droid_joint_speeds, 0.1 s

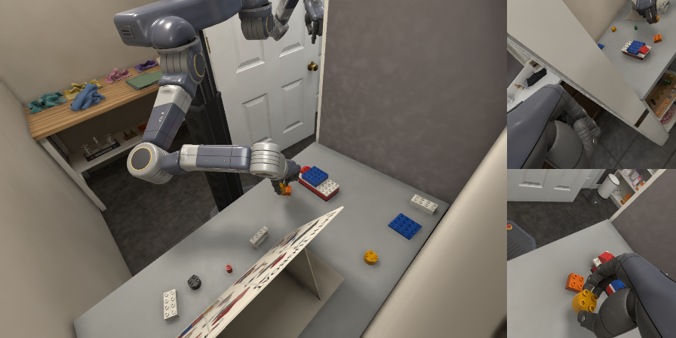R joints 72 59 -87 91 95 -85 -79, 397 -249 89, 0 -1 -100, -9 100 -1, 23, tips 14 28 124, 23 66 126, 6 65 125, -10 43 56, -22 42 51. L joints 99 77 -43 123 116 -100 -10, 282 300 349, 1 0 -100, -77 64 0, 0, tips 21 -44 80, 17 -48 125, 6 -43 75, -10 -41 66, -23 -38 59. Torso joints 655. Base. Camera 649 -700 651, -45 58 -67, 85 51 -13

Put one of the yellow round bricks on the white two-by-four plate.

[-0.64, -0.03, 0.20, -0.18, -0.23, 0.43, 0.77, 0.92, 0.000, 0.000, 0.000, 0.000, 0.000, 0.000, 0.000, 0.000, 0.000, 0.000, 0.000, 0.000, 0.000, 0.000, 0.000, 0.00, 0.00, 0.00, 0.00, 0.00, 0.00, 0.00, 1.00, 0.000, 0.000, 0.000, 0.000, 0.000, 0.000, 0.000, 0.000, 0.000, 0.000, 0.000, 0.000, 0.000, 0.000, 0.000, 0.000, 0.000, 0.000, 0.00]
